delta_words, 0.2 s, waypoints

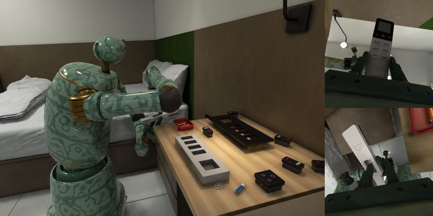R -29 322 939, 12 95 29, 16 27 -95, 30. L -40 384 987, 52 -83 20, -36 0 93, 51. Base. Camera 718, -1 31 95, 100 5 0

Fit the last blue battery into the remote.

R right 26 down 1 near 52 tipnear 1 cw 15 open 6 L right 0 tipaway 0 close 10 B500500500
